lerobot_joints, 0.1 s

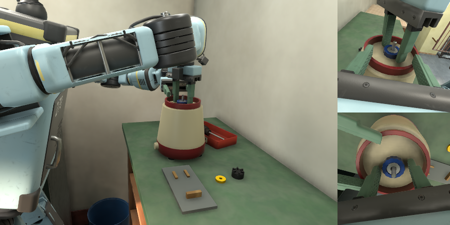R joints 118 4 -94 75 -76 91 -141, 479 37 192, 0 0 -100, 53 -85 0, 52. L joints 74 46 -60 94 -37 55 -73, 483 85 205, -8 -99 -15, -100 8 0, 75. Torso joints 490. Base. Camera 221 -726 399, 25 92 -30, 97 -25 3
{"right_j1.pos": 117.7, "right_j2.pos": 3.7, "right_j3.pos": -93.9, "right_j4.pos": 75.2, "right_j5.pos": -76.3, "right_j6.pos": 90.6, "right_j7.pos": -141.2, "right_grip.pos": 47, "left_j1.pos": 74.1, "left_j2.pos": 45.6, "left_j3.pos": -59.8, "left_j4.pos": 94.3, "left_j5.pos": -37.3, "left_j6.pos": 55.4, "left_j7.pos": -73.0, "left_grip.pos": 68, "t1.pos": 489.9, "forward.pos": 0.0, "left.pos": 0.0, "turn_left.pos": 0.0}

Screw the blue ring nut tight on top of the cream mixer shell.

{"right_j1.pos": 117.7, "right_j2.pos": 3.6, "right_j3.pos": -93.6, "right_j4.pos": 75.1, "right_j5.pos": -76.5, "right_j6.pos": 90.8, "right_j7.pos": -151.2, "right_grip.pos": 44, "left_j1.pos": 74.2, "left_j2.pos": 45.6, "left_j3.pos": -60.5, "left_j4.pos": 94.2, "left_j5.pos": -38.5, "left_j6.pos": 55.5, "left_j7.pos": -73.2, "left_grip.pos": 69, "t1.pos": 489.1, "forward.pos": 0.0, "left.pos": 0.1, "turn_left.pos": 0.0}
